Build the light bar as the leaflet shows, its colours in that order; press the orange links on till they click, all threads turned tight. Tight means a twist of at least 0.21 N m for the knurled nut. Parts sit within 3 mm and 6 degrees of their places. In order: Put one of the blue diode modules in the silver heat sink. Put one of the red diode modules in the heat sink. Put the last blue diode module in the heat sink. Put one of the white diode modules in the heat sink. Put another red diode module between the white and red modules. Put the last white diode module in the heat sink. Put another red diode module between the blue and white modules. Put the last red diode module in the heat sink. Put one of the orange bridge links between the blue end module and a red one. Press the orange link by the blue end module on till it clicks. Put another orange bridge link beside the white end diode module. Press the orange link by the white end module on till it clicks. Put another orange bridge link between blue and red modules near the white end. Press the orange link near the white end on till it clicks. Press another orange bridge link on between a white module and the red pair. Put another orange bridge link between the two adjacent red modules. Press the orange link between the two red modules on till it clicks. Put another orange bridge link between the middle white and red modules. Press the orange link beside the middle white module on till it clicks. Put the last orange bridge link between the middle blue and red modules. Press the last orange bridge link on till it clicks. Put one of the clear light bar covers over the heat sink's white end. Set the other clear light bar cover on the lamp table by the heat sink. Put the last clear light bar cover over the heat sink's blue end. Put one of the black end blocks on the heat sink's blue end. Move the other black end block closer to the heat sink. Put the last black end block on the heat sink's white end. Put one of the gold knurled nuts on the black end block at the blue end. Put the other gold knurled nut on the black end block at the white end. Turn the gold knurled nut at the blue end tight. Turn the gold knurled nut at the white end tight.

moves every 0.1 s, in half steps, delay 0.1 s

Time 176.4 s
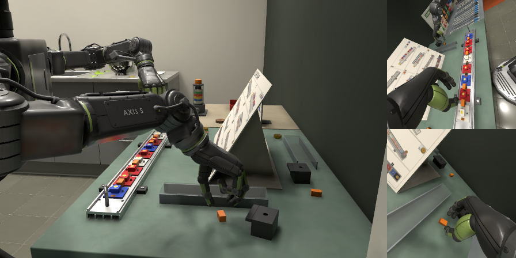C515 R513578396500600500599500516026t515526624i523567625m506568625r490540566l479539560e441522332 L461554515499600501456499590026t515473625i524433625m506432626r490460566l479461559e394516581

L499510513
hold
L498498499500500500500
hold
hold
R499502502 L497500500
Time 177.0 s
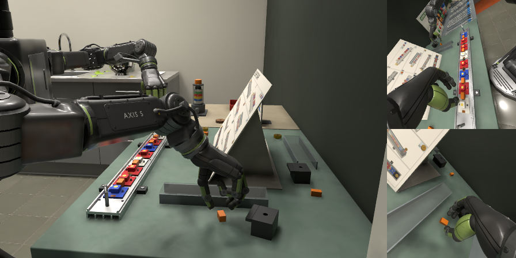C515 R513578396500600500599500516026t515526624i523567625m506568625r490540566l479539560e441522332 L462556519499600502462498592026t515473625i524433625m506432626r490460566l479461559e394516581

R499506504
R500512506
R500518506
R499520504
R497520500
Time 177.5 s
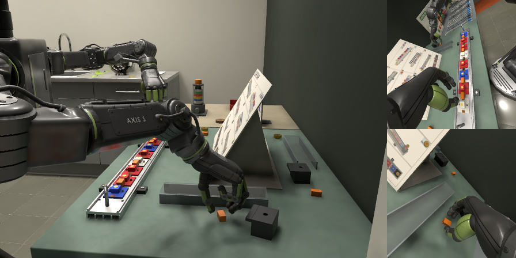C515 R513581397500600500599500516026t515526624i523567625m506568625r490540566l479539560e442523332 L462557519499600502462498592026t515473625i524433625m506432626r490460566l479461559e394516581

R497516497
R498510499
hold
hold
hold
R497496500499498502500t500503500i500496500m500495500
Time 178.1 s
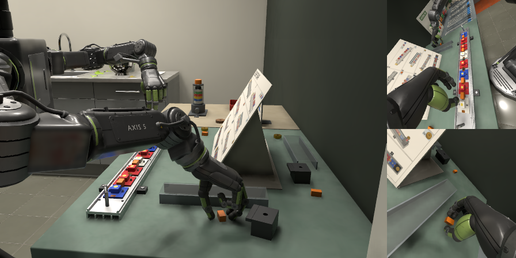C515 R514585397500600500599500516026t515526624i523567625m506568625r490540566l479539560e443524333 L462557519499600502462498592026t515473625i524433625m506432626r490460566l479461559e393516581

R500496500
R500496500498498499500t500503501i500495500m500495500
Rt500503501i500495500m500495500
Rt500504500i500495500m500495500
Rt500506500i500495500m500495500
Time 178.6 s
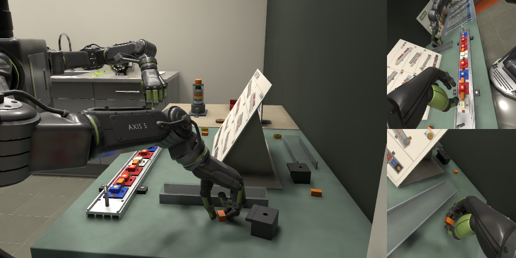C515 R514585397500600499598500518017t515530625i524562625m506561625r490540566l479539560e443524333 L462557519499600502462498592026t515473625i524433625m506432626r490460566l479461559e393516581

Rt500506500i500495500m500495500
Rt500502499i500499499m500499499
Rt501509496i499496498m500496497r500500499l500501499
Rt502517494i498493497m499493496r500500497l501500497
Rt502521492i498491496m499490495l501500497
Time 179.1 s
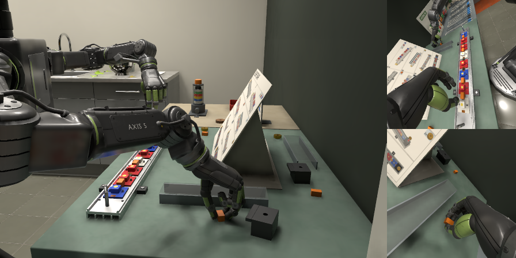C515 R514585397500600499598500518010t515533624i524558625m506558625r490540565l478539559e443524333 L462557519499600502462498592026t515473625i524433625m506432626r490460566l479461559e393516581

Rt502520493r500500497l501501497
Ri499490497r500500497l501501497
Rr500500497
Rr500500497l500500498
hold
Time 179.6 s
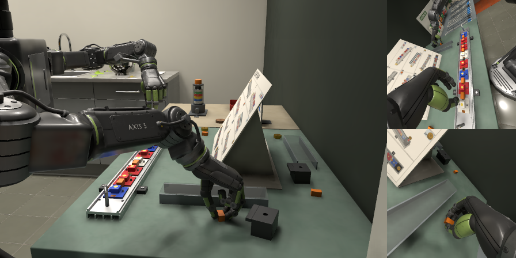C515 R514585397500600499598500518009t515534624i524558625m506558625r490540561l479540555e443524333 L462557519499600502462498592026t515473625i524433625m506432626r490460566l479461559e393516581

Rr500501497l500500498
hold
hold
R497482500500498500500m500491496r499501498l500501499
R496466502500494500500
R486452509500474500500
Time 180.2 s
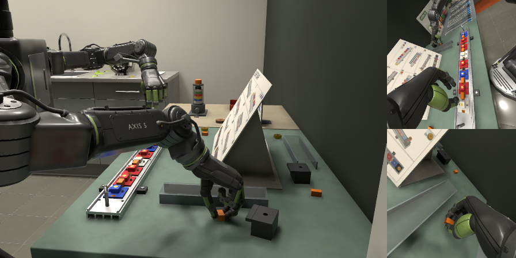C515 R513585397500600499598500518009t515534624i524558625m506558625r490541557l479540552e443524333 L462557519499600502462498592026t515473625i524433625m506432626r490460566l479461559e393516581

R473446519500454500500i498491496r500502499l500501499
R461452527502440501500
R453466533500434503500
R450476536500432500500
R450482536500432500500
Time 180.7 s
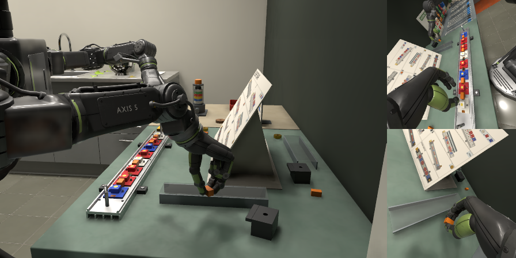C515 R506572403500600499581501558009t515534624i524557625m507558625r490543556l478542551e438520330 L462557519499600502462498592026t515473625i524433625m506432626r490460566l479461559e393516581

R450488536500432500500
R450492536502430501500e516498512
R453496533500430503500e522498514
R455496533499430502500
R453496533500428500500
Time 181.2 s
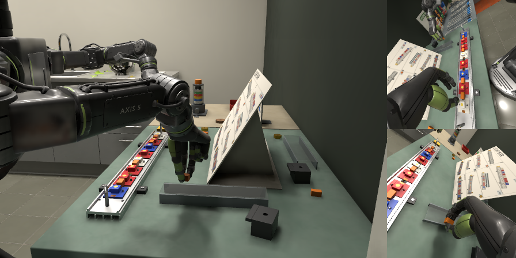C515 R494569412500600500535500594009t515534624i524557625m507558625r490543556l478542551e441519331 L462556519499600502462498592026t515473625i524433625m506432626r490460566l479461559e394516581

R453496533500428500500
R453498533500430500500
R454500534502432501500
R454500534500430503500e545506542
R453498533499430502500
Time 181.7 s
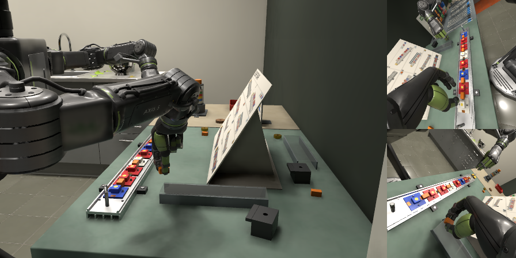C515 R480569422501600500463500593009t515534624i524557625m507558625r490543556l478542551e450523339 L462557519499600502462498592026t515473625i524433625m506432626r490460566l479461559e394516581

R451496534500432500500
R449498537500432500500
R446498538500434500500
R444500539500434500500e543504567
R443506541500438500500e540502570
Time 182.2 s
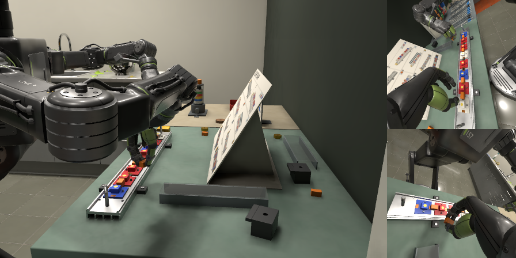C515 R466569432501600500414500550009t515534624i524557625m507558625r490543556l478542551e463525354 L462557519499600502462498592026t515473625i524433625m506432626r490460566l479461559e393516581

R446514538500446500500
R465522522500466500500
R486524507500486500500
R497516497 L498496496
hold
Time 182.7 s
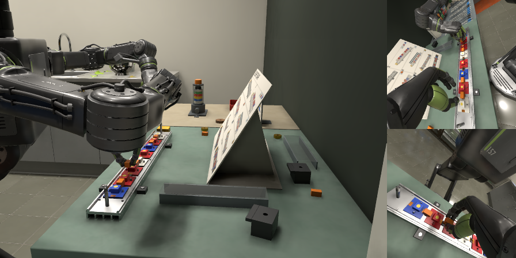C515 R456574440501600500401501512009t515534624i524557625m507558625r490543556l478542551e470528367 L462557520499600502462498592026t515473625i524433625m506432626r490460566l479461559e393516581

R500500497500500500500
hold
hold
R497500497500502500500
R495504496500504500500
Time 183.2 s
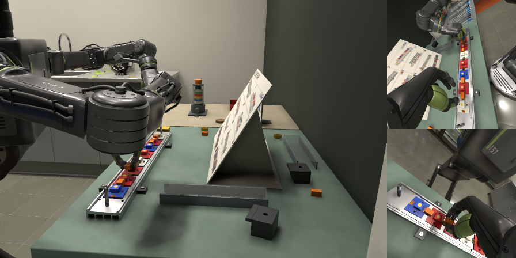C515 R456575439500600500401500511009t515534624i524557625m507558625r490543556l478542551e470528367 L462556520499600502462498592026t515473625i524433625m506432626r490460566l479461559e393516581

R495506496
R497508497
R498510499
R498510499
R498510499
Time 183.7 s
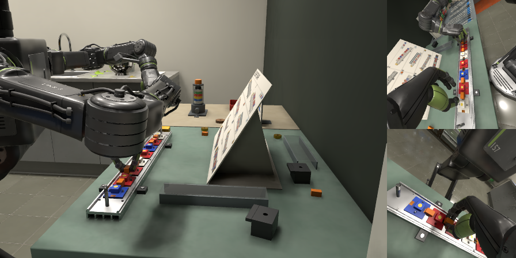C515 R455577439500600500401500513009t515534624i524557625m507558625r490543556l478542551e469529367 L462557519499600502462498592026t515473625i524433625m506432626r490460566l479461559e393516581

R498510499
R498498499
hold
hold
hold
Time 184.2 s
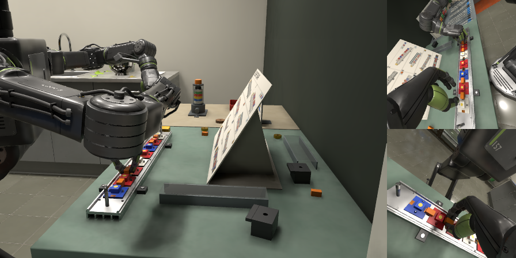C515 R455578439500600500401500513009t515534624i524557625m507558625r490543556l478542551e469530367 L462557519499600502462498592026t515473625i524433625m506432626r490460566l479461559e394516581

hold
Rt503520493
hold
R500500497
R500500494
R500500494
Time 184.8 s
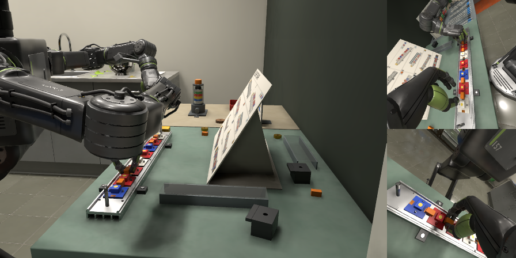C515 R455578439500600500401500513009t515534624i524558625m507558625r490543556l478542551e469530367 L462557519499600502462498592026t515473625i524433625m506432626r490460566l479461559e393516581

R501500496
R503500500
R503500503
R502500504
R499500504
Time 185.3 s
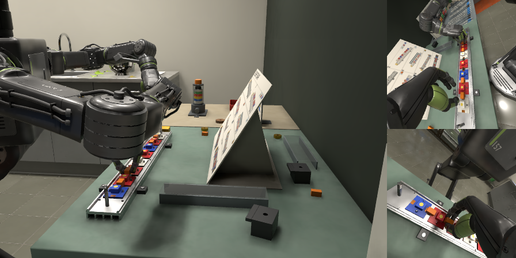C515 R456578439500600500401500513009t516534624i524558625m507558625r490543556l478542551e469530367 L462556519499600502462498592026t515473625i524433625m506432626r490460566l479461559e393516581

R497500503
R496500502
R493500502
R493500499
R493500496
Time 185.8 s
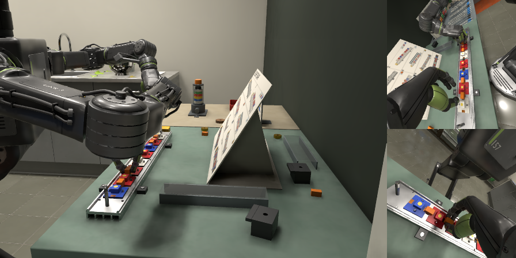C515 R456578440500600500401500513009t516534624i524558625m507558625r490543556l478542551e469530367 L462557519499600502462498592026t515473625i524433625m506432626r490460566l479461559e393516581

R494500495
R495500493
R497500492
hold
R498500493
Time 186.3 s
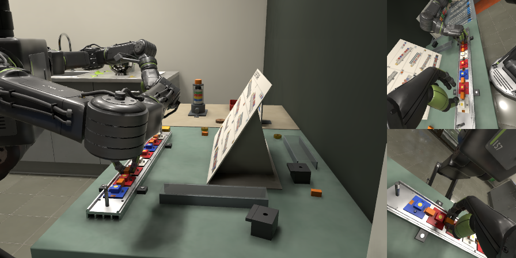C515 R455578439501600500401501513009t515534624i524558625m507558625r490543556l478542551e469530366 L462557520499600502462498592026t515473625i524433625m506432626r490460566l479461559e393516581

R500500494
R501502498
hold
hold
hold
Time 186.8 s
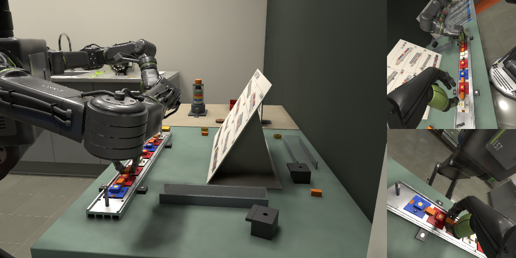C515 R455578439500600500401500513009t515534624i524558625m507558625r490543556l478542551e469530367 L462556520499600502462498592026t515473625i524433625m506432626r490460566l479461559e393516581

R498502499
R497508497
R498512496
R498510496
R498498499
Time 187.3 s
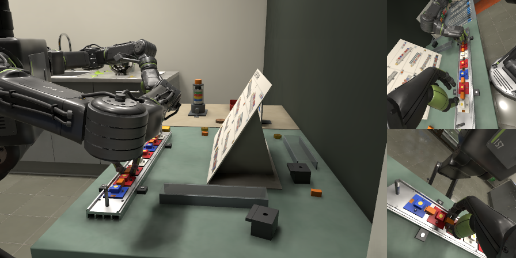C515 R456579439500600500401500513008t515534624i524558625m507558625r490543556l478542551e469531367 L462557520499600502462498592026t515473625i524433625m506432626r490460566l479461559e393516581

R498498496
hold
hold
hold
hold
R498498499
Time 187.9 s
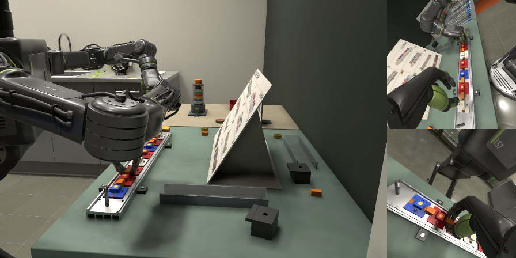C515 R456579439500600500401500513009t515534624i524557625m507558625r490543556l478542551e469531367 L462557520499600502462498592026t515473625i524433625m506432626r490460566l479461559e393516581

hold
hold
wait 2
R498500496500498500500t502511497i499495499m499495498
R500500494500496500500t500501500i500499500m500499500
R508500494t500498500i500502500m500502500
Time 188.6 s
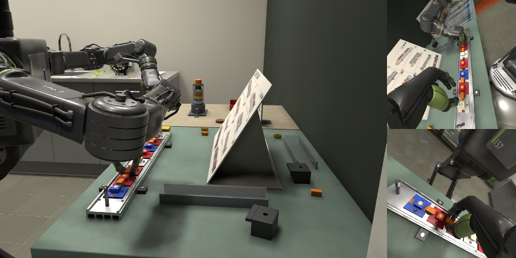C515 R456579439500600500401500513009t515534624i524558625m507558625r490543556l478542551e469531367 L462557520499600502462498592026t515473625i524433625m506432626r490460566l479461559e393516581

R517500493t500496500i500504500m500504500
R517500493t501493500i500507500m500508500r500499502l500499501
Ri500506499m500506499r500498504l500499504
R501500496t500497500i499504499m500504499r500496505l500499503
R494496498r500498506l501499505
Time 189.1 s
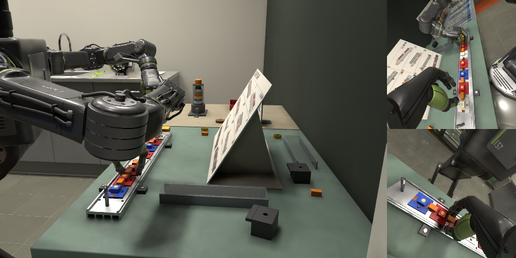C515 R458579439500600500401500511027t515527624i524568625m507569625r490542559l478541553e469531367 L462557520499600502462498592026t515473625i524433625m506432626r490460566l479461559e394516581

R493488499m499500499r500500504
R498480499i500499500m499498500r500501503l500500503
R508476497r500500502l500500502
R517478496r500500502
R515492495r500500502
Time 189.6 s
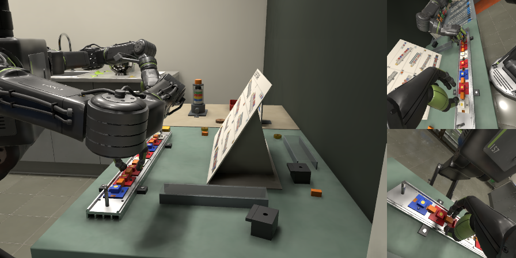C515 R458576439500600500401500511027t515526624i523568625m506568625r490541564l478540558e469529367 L462556519499600502462498592026t515473625i524433625m506432626r490460566l479461559e393516581

R511508496l501500501
R505512497
R500510497l500499501
R500514497i501499501l500499501
R501518498m501501501
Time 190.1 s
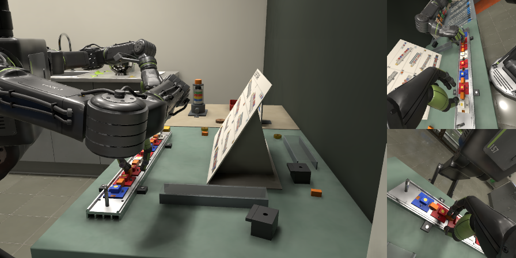C515 R461576438500600500401500511025t515526624i523567624m506567624r490540566l479539559e469529367 L461556520499600502462498592026t515473625i524433625m506432626r490460566l479461559e393516581

R501518498
Ri500501501
Rm500502502
Ri500502501
R503514497m500503502
R503502497
R505484497500504497500i500502501
